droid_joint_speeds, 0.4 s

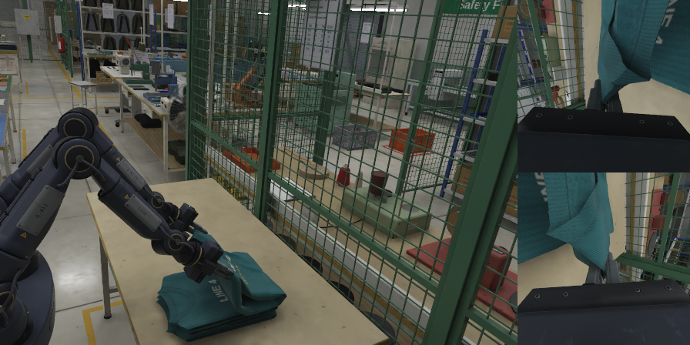R joints -40 53 -45 102 -17 -13 -59, 644 -135 212, 78 2 -62, 62 2 78, 6. L joints -29 48 -23 100 -131 19 50, 644 113 210, 78 3 -62, -62 -2 -78, 7. Torso joints 587. Base. Camera 273 -1042 904, 41 84 -35, 91 -41 8

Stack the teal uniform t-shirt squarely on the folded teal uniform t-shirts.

[-0.13, 0.20, -0.15, 0.24, 0.21, -0.39, 0.00, 0.95, 0.21, 0.03, 0.27, 0.22, -0.38, 0.38, 0.29, 1.00, -0.002, 0.000, 0.000, 0.000]
